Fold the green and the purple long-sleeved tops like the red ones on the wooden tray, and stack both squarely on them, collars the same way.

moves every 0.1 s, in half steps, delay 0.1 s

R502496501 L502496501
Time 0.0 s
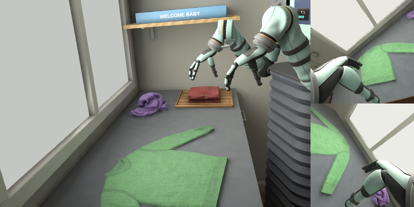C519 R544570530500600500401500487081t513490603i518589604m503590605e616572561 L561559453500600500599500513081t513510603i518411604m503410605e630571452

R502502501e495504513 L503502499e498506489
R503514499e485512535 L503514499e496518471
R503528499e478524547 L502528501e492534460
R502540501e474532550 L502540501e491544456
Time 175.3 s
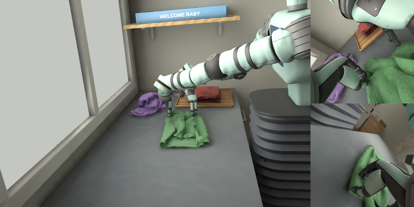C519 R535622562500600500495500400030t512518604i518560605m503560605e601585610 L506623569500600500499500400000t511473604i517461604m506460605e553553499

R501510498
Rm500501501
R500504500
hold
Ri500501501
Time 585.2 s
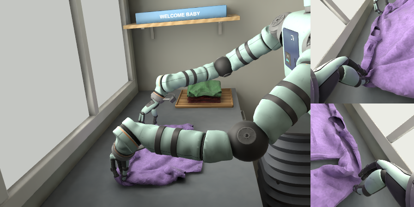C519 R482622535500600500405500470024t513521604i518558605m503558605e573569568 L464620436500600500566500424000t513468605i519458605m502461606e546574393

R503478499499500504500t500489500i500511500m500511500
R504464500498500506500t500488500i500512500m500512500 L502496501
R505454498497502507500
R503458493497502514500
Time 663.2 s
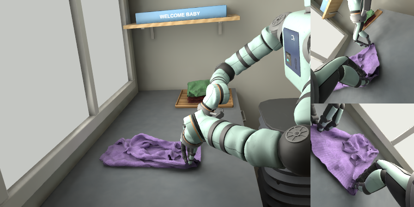C519 R525621491500600500400500510000t512526604i517537604m506538605e572574560 L517617450497599510529511405000t512470605i517458605m504459607e562564362

R515496499 L518496509498494499500
R520496497 L524494511498490499500
R525496497 L528494511496488499500
R527496495 L530496511496488499500
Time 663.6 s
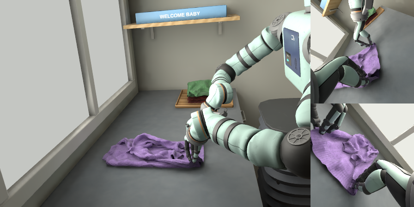C519 R528621490499600500400499510000t512527604i517537604m506538605e573575560 L521617451497600508535509407000t512470605i517458605m504459607e563565362

R527498495 L532498510496488499500
R527498497 L532498510498488499500
R527498495 L531502510498488499500
R527498495 L531502508496490499500
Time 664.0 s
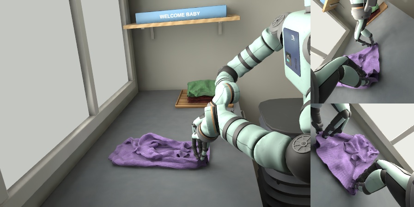C519 R534621489499600500401499510000t512527604i517537604m506538605e575578560 L528617453497600506544507410000t512470605i517458605m504459607e566569362

R529498496e505508498 L531504508496490499500
R530498494e506508496 L531506508496490499500
R530498494501500498500e508510495 L532506506496490499500
R529498496 L531506503497492497500
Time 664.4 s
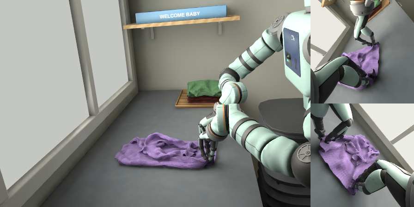C519 R540621488500600500401500510000t512527604i517537604m506538605e577580559 L534618455498600503551504414000t512470605i517458605m504459607e570573363

R527500495 L530508501497494497500
R525500497 L527506502496494499500i499515493
R520498499 L521504502496496499500
R513498499 L513502501498498499500
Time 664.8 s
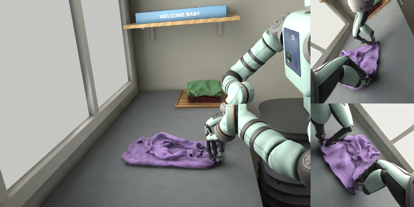C519 R545621487500600500400500510000t512527604i517537604m506538605e580583559 L540620455500600501555501417000t512470605i518459605m504459607e573577364

hold
L504498501t503474489i497515493
R502498501
hold
B499500500
B491499500
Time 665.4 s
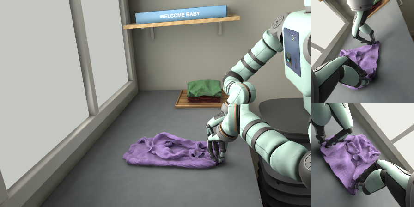C519 R546621486500600500400500510000t512527604i517537604m506538605e581584558 L541621455500600500556500417000t512470605i518459605m504459607e574578364

B477498500
B462497500
B453497500
B450497500
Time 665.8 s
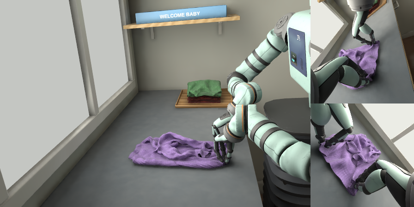C519 R554622486501600500401501510000t512527604i517537604m506538605e591584557 L549621454501600500556500417000t512470605i518459605m504459607e584578363

B454497499
B464497499
B479498500
hold
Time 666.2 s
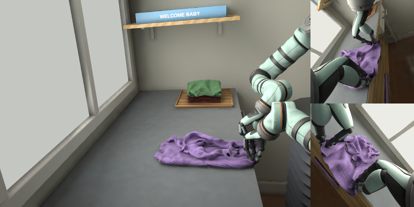C519 R577621483499600500401499510000t512527604i517537604m506538605e610584555 L572620451499600500556501417000t512470605i518459605m504459607e603578361

hold
hold
hold
hold
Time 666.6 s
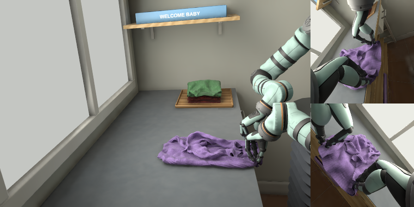C519 R576622483501600500401501510000t512526604i517537604m506538605e612584555 L571621452500600500556500417000t512470605i518459605m504459607e605578361

hold
hold
hold
hold
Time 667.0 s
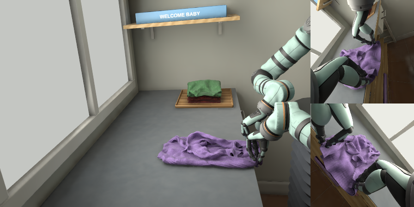C519 R577621483500600500401500510000t512526604i517537604m506538605e612584555 L572621451500600500556500417000t512470605i518459605m504459607e605578361

hold
hold
hold
hold
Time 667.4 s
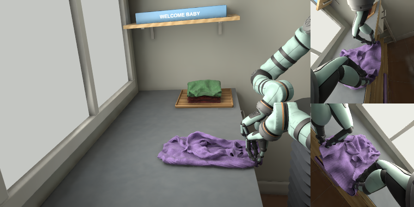C519 R577621483500600500401500510000t512526604i517537604m506538605e612584555 L572621451500600500556500417000t512470605i518459605m504459607e605578361

hold
hold
hold
R504500501 L504500501
R504502501 L504504500
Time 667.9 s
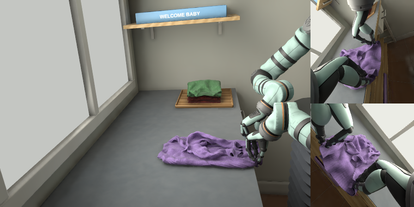C519 R577621483500600500401500510000t512526604i517537604m506538605e612584555 L572621451500600500556500417000t512470605i518459605m504459607e605578361

R502504501 L503506499
R502504501 L502504501
R502502501 L504502501
hold
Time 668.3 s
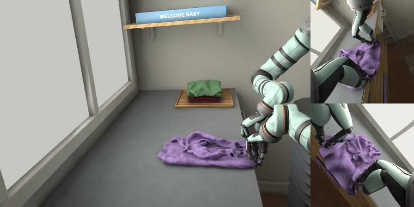C519 R577623483500600500401500510000t512526604i517537604m506538605e612584555 L572623451500600500556500417000t512470605i518459605m504459607e605578361

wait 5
Lt503475490
Rt502514495i499495497m498499498 Lt502483493i499507496m500504496
Rt501503499i500509501m498509500 Lt501498498i500492501m499490500
Rt500495501i501518502m499517501 Lt501509499i500484500m500484499
Rt500493501i501520501m499515500 Lt501512499i499482500
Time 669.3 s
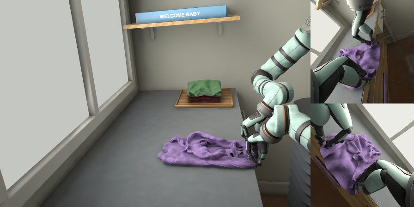C519 R577623483500600500401500510000t512528604i517540604m504540604e612584555 L572623451500600500556500417000t512469605i519457605m503457606e606579361

Rt500492501m500515501 Lt500512500i499487499m500489499
Rt500496500i500511499m500508500 Lt500506500i499495499
Rt500499500m500503501 Lt500502500i500499500m500498500
hold
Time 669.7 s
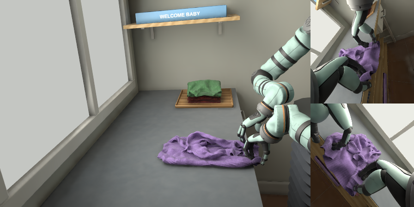C519 R577623483500600500401500510025t512521605i518559605m504558605e612584555 L572623451500600500556500417026t513480604i518441605m503442605e606579361

hold
Ri500499501
Ri500497501
Ri500496501
Rm500500499
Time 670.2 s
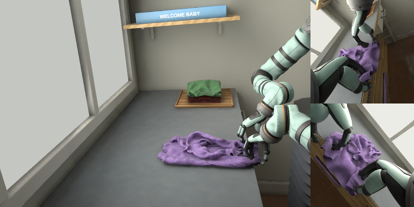C519 R577623483500600500401500510026t512521605i518561605m504558606e612584555 L572623451500600500556500417027t513481604i518441605m503442605e606579361

Ri500497500
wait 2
Rm500500501
R502494501t500496500i500504500m500504501 L502494501t500502500i500497500m500497500
R502486501 L501486503500498500500
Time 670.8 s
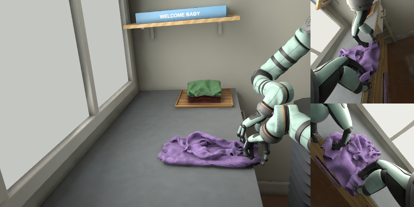C519 R577623483500600500401500510024t512521605i518557605m504558605e612584555 L572623451500600500556500417027t513481604i518441605m503442605e606579361

R502476501i500504500 L501474503i500498500
R502462501 L501462503500498500500
R500454500 L499456502500494500500
R497454501e491494495 L497454501500492500500
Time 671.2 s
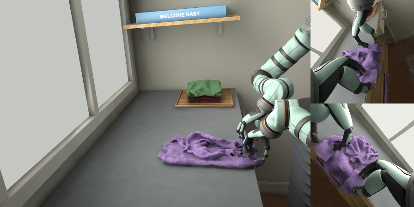C519 R577618483500600500401500510032t512517605i518561605m503561606e612585554 L572618451500600500557500418031t513482604i518438605m503439605e604577361

R489456507e485486501 L487456501500492500500
R474460512499498502500 L471460504499488502500
R459464517499496502500 L454466504499486502500
R447468522501494503500 L438468504502484501500
